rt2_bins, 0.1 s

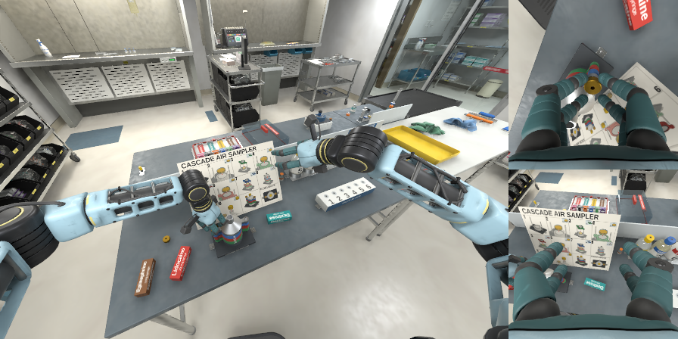R 543 -159 381, 74 35 -57, 42 -91 0, 83, tips 19 -50 131, 19 49 131, -19 49 131, -19 -49 131. L 460 105 142, 2 -7 -100, 60 80 -4, 13, tips 18 15 131, 19 -15 131, -19 -15 131, -19 15 131. Base. Camera 137 -9 698, 73 -7 -68, -10 -100 0

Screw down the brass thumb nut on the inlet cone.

0 128 128 128 128 128 128 67 128 128 128 128 128 128 128 128 128 128 128 128 128 128 128 128 131 173 226 128 128 128 128 128 128 128 128 128 128 128 128 128 128 128
